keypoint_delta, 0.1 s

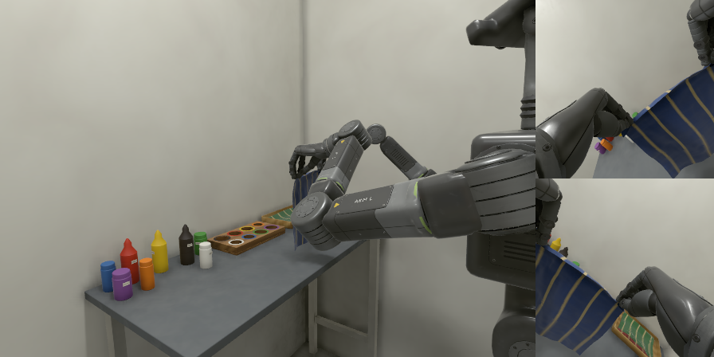R 189 149 1181, -47 87 17, -81 -50 31, 0, tips 12 45 123, 22 48 125, 1 51 127, -13 47 122, -28 49 110. L 94 149 1009, -40 87 30, 69 50 -53, 0, tips 13 -47 123, 22 -47 124, 4 -49 126, -13 -47 122, -28 -49 109. Base. Camera 448, 0 16 99, 100 3 0

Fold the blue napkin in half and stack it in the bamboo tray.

R500501501500499500500499500t507531483i496482491m503488494r500501500l500500500 L499501499500500501500500501t507470483i497517492m501512494r500499500l500499500 B500500500
